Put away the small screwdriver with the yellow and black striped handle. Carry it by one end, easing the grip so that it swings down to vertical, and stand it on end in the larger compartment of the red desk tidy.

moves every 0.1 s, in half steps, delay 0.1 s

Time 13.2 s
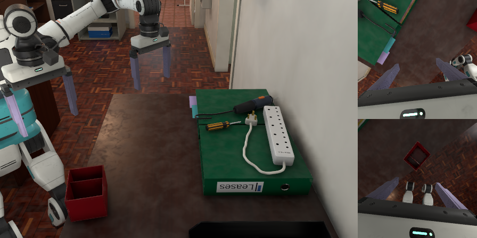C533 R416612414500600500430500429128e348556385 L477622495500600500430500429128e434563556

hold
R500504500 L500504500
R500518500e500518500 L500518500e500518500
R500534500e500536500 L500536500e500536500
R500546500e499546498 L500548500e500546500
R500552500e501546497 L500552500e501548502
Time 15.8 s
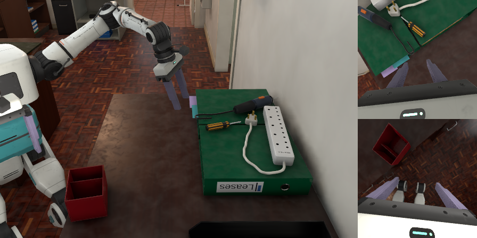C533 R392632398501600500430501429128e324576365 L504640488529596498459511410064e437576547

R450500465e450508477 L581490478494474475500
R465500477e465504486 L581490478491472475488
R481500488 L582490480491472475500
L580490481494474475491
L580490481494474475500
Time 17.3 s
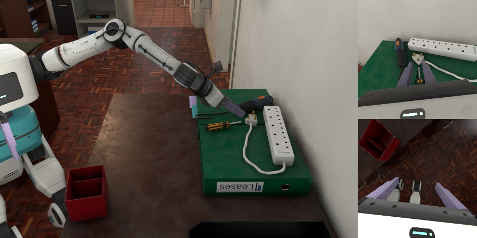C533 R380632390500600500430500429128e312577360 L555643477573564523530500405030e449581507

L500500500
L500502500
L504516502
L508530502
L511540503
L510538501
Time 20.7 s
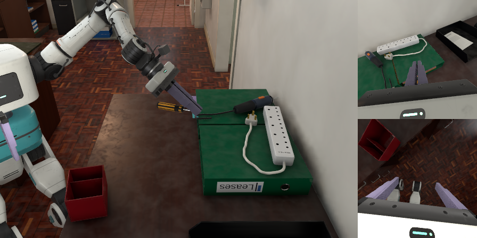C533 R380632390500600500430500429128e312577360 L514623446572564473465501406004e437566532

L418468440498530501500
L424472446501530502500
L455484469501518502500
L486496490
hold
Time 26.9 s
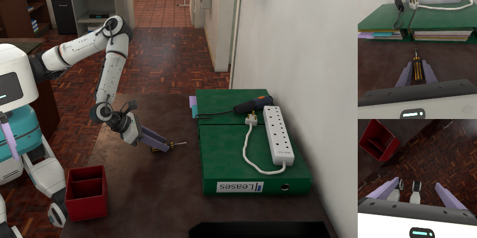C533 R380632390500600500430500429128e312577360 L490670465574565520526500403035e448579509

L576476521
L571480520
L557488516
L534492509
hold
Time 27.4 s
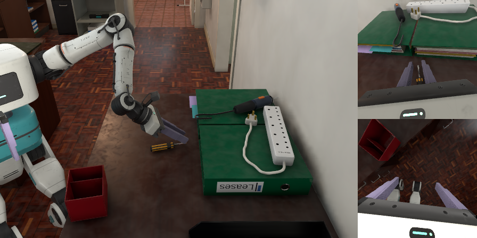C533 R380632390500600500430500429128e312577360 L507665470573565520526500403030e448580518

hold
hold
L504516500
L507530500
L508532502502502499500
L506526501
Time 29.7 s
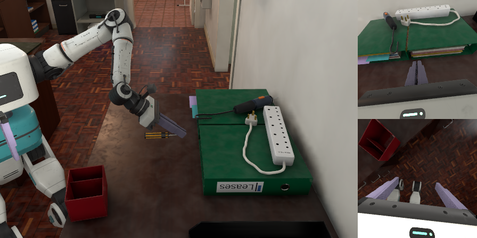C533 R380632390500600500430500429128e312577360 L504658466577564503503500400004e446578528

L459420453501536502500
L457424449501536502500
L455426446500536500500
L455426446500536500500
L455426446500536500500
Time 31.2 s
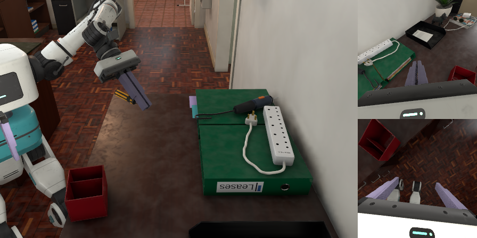C533 R380632390500600500430500429128e312577360 L478613436558564450434500425004e433568545

hold
L487500487501506502509
L472500470501514502500
L455500455500524500500
L443500441500530500500e509498480
L437500433498532501500
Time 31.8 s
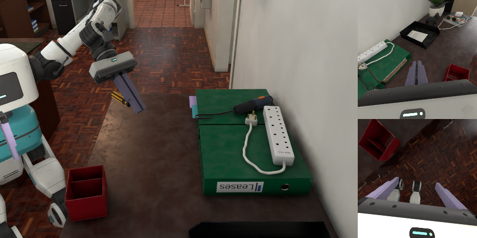C533 R380632390500600500430500429128e312577360 L474613432554565446429500429004e433567542

L435498430498534501509
L433498433500534500509
L433500433500532500509
L435500432498532501509
L433500433498534501500
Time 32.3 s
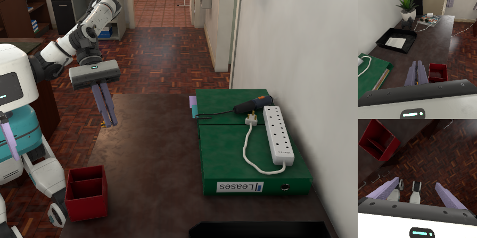C533 R380632390500600500430500429128e312577360 L455613412533565432410501457006e435564532

L435498437498534501500
L440498441500532500500
L453500454500524500500
L468500471498518501500
L484498486498510501500
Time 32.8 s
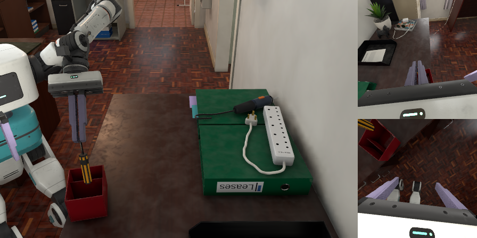C533 R380632390500600500430500429128e312577360 L439613395512565425401500484005e438564520

hold
L500500500
hold
L500502500
L500518500506500501500
L500540500513500502500
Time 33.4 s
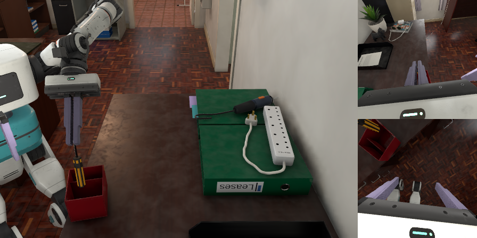C533 R380632390500600500430500429128e312577360 L437613393509565424401500488005e439564519

L499558503514500500500e506508475
L499570506514500500500e515520474
L500574500515500502500e519526470
L500572493513500502500e515522463
L500558493507500500500
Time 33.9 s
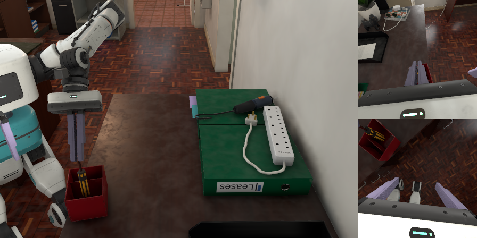C533 R380632390500600500430500429128e312577360 L436627394508573432401500488005e442568512

L500542500
L499528503
L500522500
L499512498
hold
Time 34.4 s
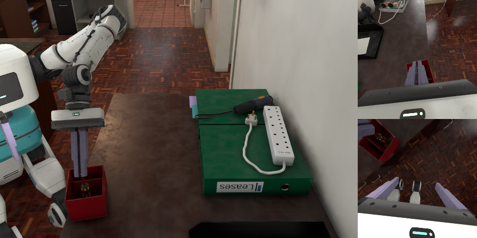C533 R380632390500600500430500429128e312577360 L437640393507576436401500488005e443570508

L499506503503500501500
hold
hold
L501504502500500500534
hold
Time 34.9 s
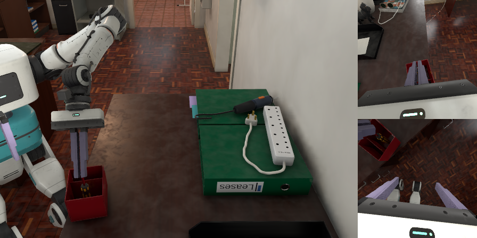C533 R380632390500600500430500429128e312577360 L436640393507576436401500489005e443570508

hold
hold
hold
hold
L500496500501500502510
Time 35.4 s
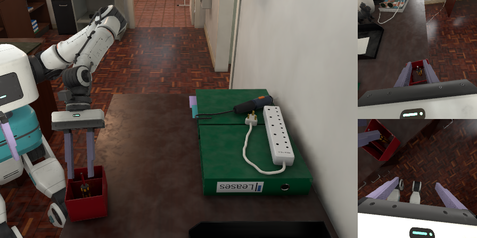C533 R380632390500600500430500429128e312577360 L436641393507576436401500489039e443571508

L500480504
L499462510500500500510
L498438515
L498428520
L499432517
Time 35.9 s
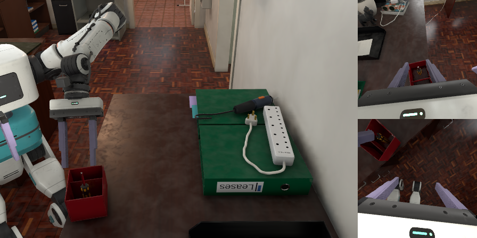C533 R380632390500600500430500429128e312577360 L436630395507576436401499488059e442569512

L498448513
L500472507
L499492503
hold
hold
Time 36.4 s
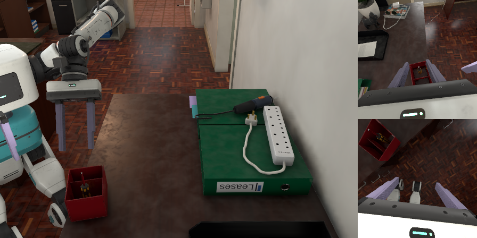C533 R380632390500600500430500429128e312577360 L436621398507576436401499489059e441567516

hold
hold
hold
hold
hold
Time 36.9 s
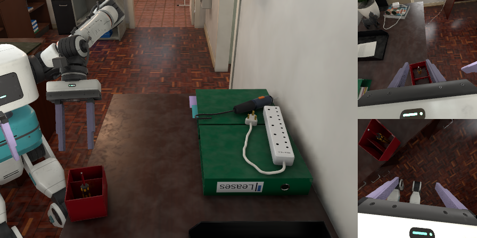C533 R380632390500600500430500429128e312577360 L436621398507576436401499489059e441567516

hold
hold
hold
hold
hold
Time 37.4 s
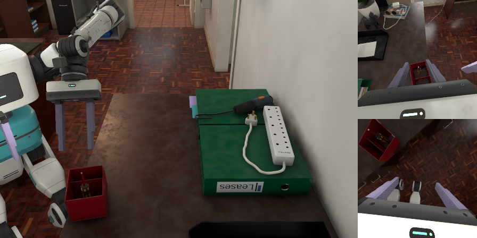C533 R380632390500600500430500429128e312577360 L436621398507576436401499489059e441567516

done
